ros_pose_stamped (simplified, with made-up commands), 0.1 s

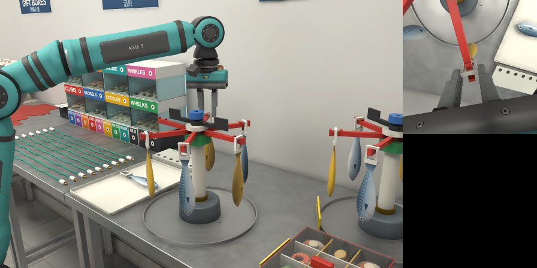R 717 -140 256, 0 0 -100, -78 63 0, 25. Base. Camera 239 -1063 528, 42 85 -31, 89 -45 -3
pose: {position: {x: 0.7167, y: -0.1400, z: 0.2562}, orientation: {x: 0.430, y: -0.903, z: -0.001, w: 0.000}}
gripper: {position: 0.0248}
base: {forward: 0.0000, left: 0.0000, turn_left: 0.000}

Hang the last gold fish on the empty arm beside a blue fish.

pose: {position: {x: 0.7167, y: -0.1400, z: 0.2563}, orientation: {x: 0.432, y: -0.902, z: -0.001, w: 0.001}}
gripper: {position: 0.0237}
base: {forward: 0.0000, left: 0.0001, turn_left: 0.000}
